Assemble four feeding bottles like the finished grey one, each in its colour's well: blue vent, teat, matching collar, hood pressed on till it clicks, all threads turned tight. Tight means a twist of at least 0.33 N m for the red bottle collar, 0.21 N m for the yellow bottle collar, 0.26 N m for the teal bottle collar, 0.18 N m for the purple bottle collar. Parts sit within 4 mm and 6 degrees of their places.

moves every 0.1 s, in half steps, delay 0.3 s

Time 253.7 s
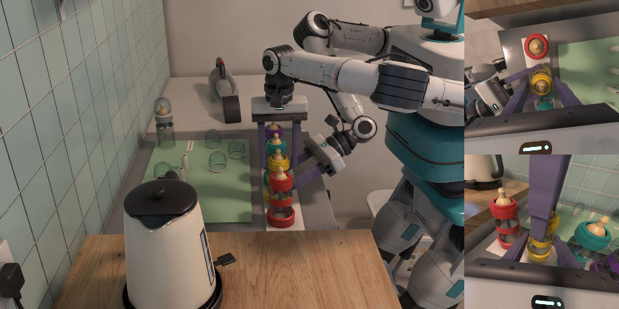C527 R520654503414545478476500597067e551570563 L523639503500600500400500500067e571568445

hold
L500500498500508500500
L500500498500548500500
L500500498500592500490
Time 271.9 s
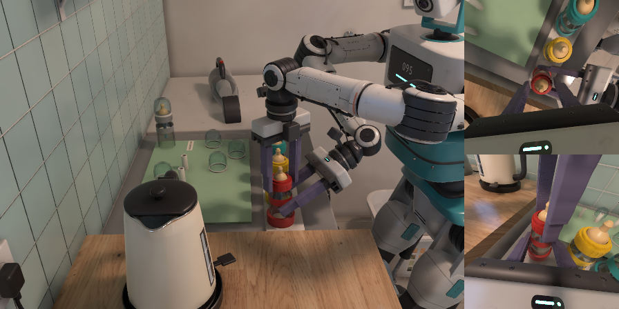C527 R519654480417549474470500595055e551585558 L523640481500600500570500572064e577575429

L500500500500388500500
L500498500500388500500
L500500500500388500500
L500500500498396500480
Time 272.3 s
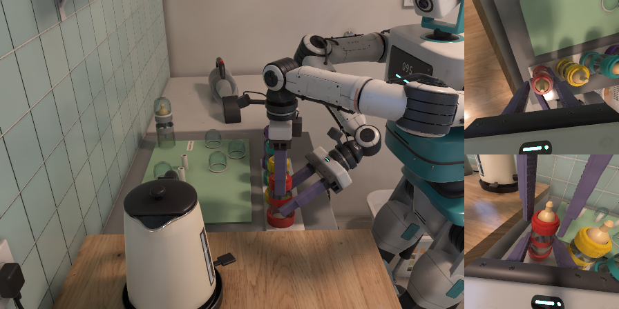C527 R519654480417549474470500595055e551584558 L522640481500600500502500600064e578573430

L500500502498436500500
L500500502500478500500
L500500500
hold
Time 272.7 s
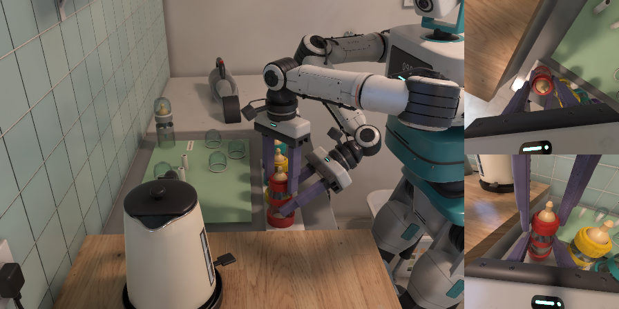C527 R519654480417549474470500595055e551584558 L523640481500600500431500573064e578570430

hold
L500500498500508500500
L500500498500548500500
L500500498498592500490
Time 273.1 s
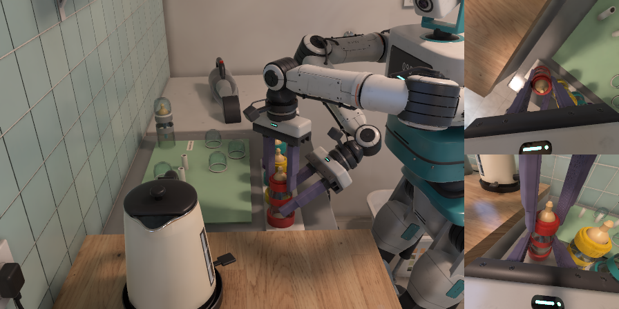C527 R520654480417549474470499595055e551584558 L522640481500600500428500570051e578570430

L500500498498612500500
L500500498500614500500
L502502498500614500500e500506498
L500500498498616500500
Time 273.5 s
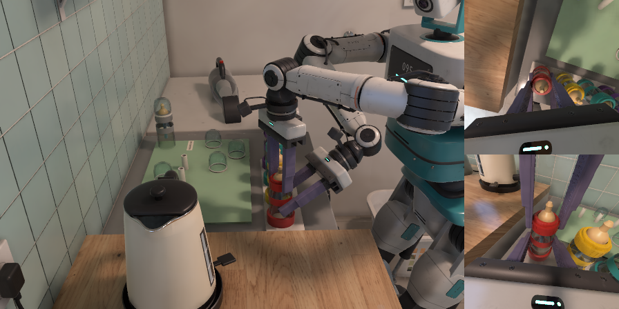C527 R520654480416548474470500596055e551584558 L522640481500600500478500598051e578572430

L500500498498616500500
L500500496498614500500
L500500496498614500500
L500502496498616502500
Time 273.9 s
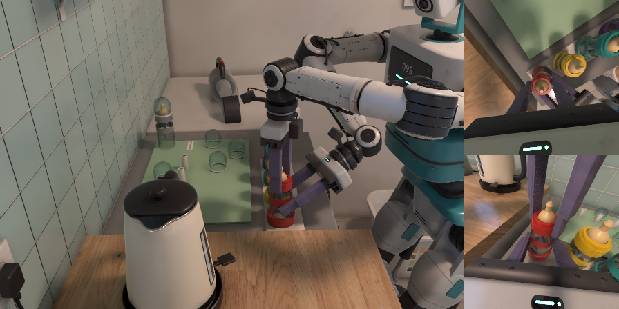C527 R520654480416548474470500596055e551585558 L522640481501600501560499580051e577574430

L500502498498616502500
L500500496498614500500e500506498
L500500498500614500500
L500500498500616502500
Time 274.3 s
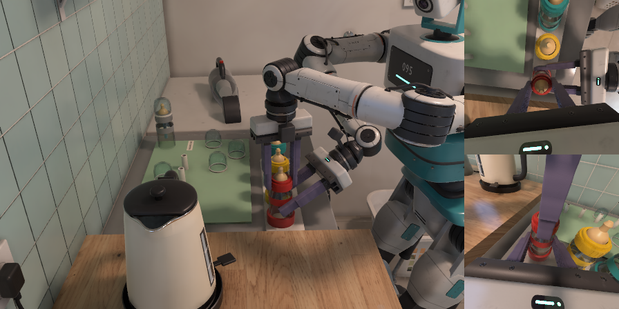C527 R520654480416548474470499595055e551585558 L523640481501600501600499505051e577577429

L500502498500616502500
L498500498500614502500e500502500
L498500498500610502500
L498500498500606502500
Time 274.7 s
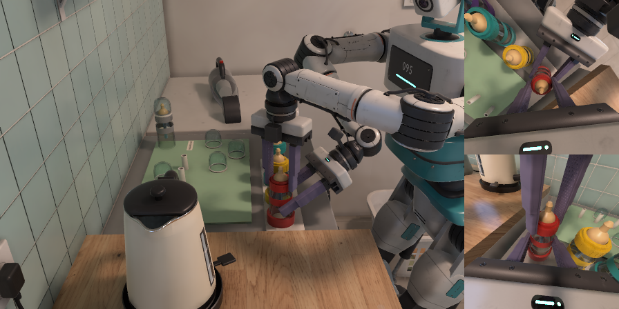C527 R520654480416548474470499595055e551584558 L523640481501600501568500426051e576579429

L498500498500594502500
L500500498500576502500
L500500498500544502500
hold
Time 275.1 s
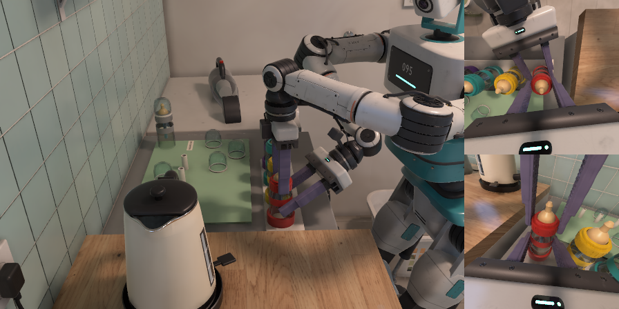C527 R520654480416549475470499596055e551585558 L523640481501600500504500400051e576580429

hold
hold
L500500498500520500500
L500500498500532500500
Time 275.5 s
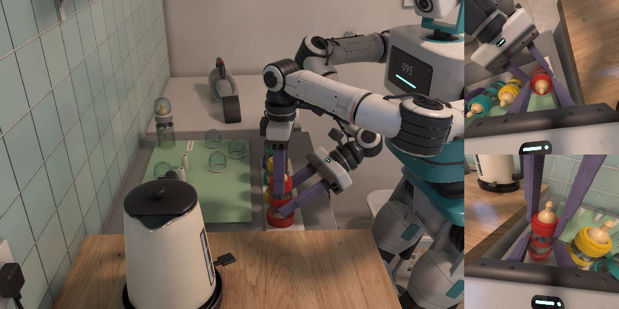C527 R519654480416548476472499596055e551585557 L523640481501600500478500402051e576581429

L500500498500524500500
hold
hold
R502500502498496500490 L498500498498512502500
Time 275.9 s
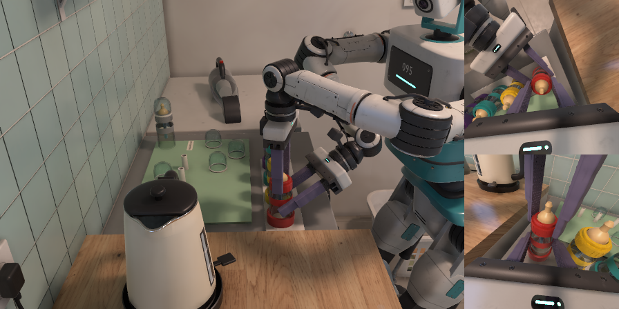C527 R519654480416549476472499596054e551585557 L523640481501600500465501406051e576581429

L498500498498518502500
R502500502500496500500 L498500498500514502500
hold
hold
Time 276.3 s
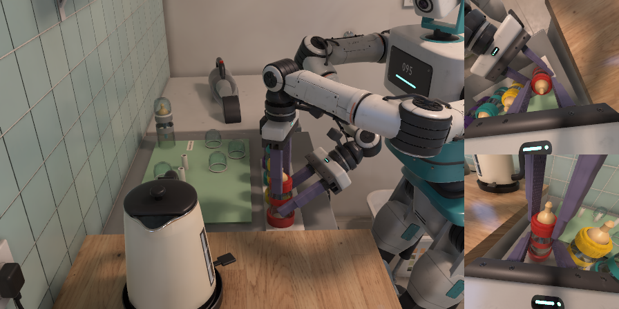C527 R519654480416549476472500596054e551585557 L523640481501600500461500408051e576581429

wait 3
R504500504500494500514
hold
hold
R504500502
hold
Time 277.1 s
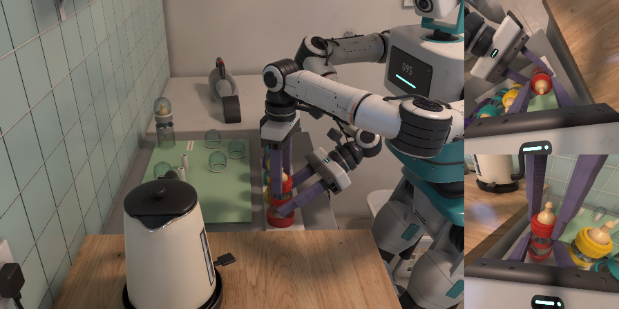C527 R519654480416549476473499596054e551585557 L523640481501600501459501409051e576581429

R500498498498496500500
R512498503 L500500500500500500515
R533496510
R557484519502494496500
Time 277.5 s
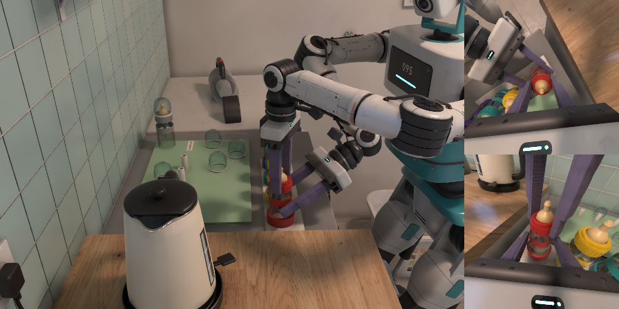C527 R519654480416549475471500596068e551585558 L522640481500600500457500410051e576581429

R578466530505486488500
R576442540511476475500
R560422547516470465500e481418607
R549410550522466459500
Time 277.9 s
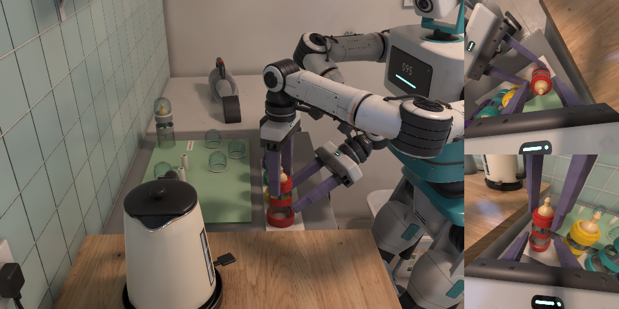C527 R531650485420552471465500594068e550581561 L522640481500600500457500410066e576581429

R547404550526464459500
R537410560530464458500 L500494500500488500500
R518424581532464458500 L500484500500468500500
R493450596532462462500 L500472500500442500500e500478504
